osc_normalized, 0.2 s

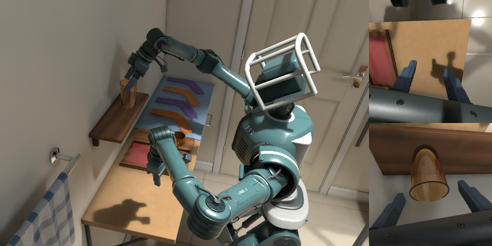R 605 -64 402, 50 16 -85, -31 95 0, 96. L 391 199 206, 0 -21 -98, 25 95 -20, 50. Base. Camera 220 977 992, 12 -81 -57, -98 -20 8

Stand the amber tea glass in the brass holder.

[0.005, -0.003, -0.027, 0.000, 0.000, 0.000, -0.75, 0.000, 0.000, 0.000, 0.000, 0.000, 0.000, 0.09, 0.000, 0.000, 0.000]
